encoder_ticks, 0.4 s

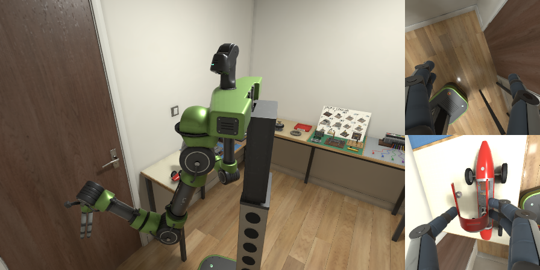R joints 41 -11 126 17 -59 155, 426 -481 970, 26 -20 -94, -90 31 -32, 51, tips 0 -34 145, 12 34 147, -12 34 147. L joints 19 14 116 34 -91 122, 588 337 1053, 29 13 -95, 69 -71 12, 126, tips 0 75 145, 12 -74 147, -12 -74 147. Torso joints 681. Base. Camera -149 804 1786, 31 -85 -42, -94 -33 -3
2515,1928,3478,2239,1382,3816,51,0,-34,145,12,34,147,-12,34,147,2266,2207,3363,2432,1013,3440,126,0,75,145,12,-74,147,-12,-74,147,681,0,0,2048

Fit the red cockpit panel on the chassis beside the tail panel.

2506,2028,3313,2204,1235,3855,36,0,-14,140,12,18,144,-12,18,143,2266,2207,3365,2432,1013,3440,126,0,75,145,12,-74,147,-12,-74,147,681,0,0,2048
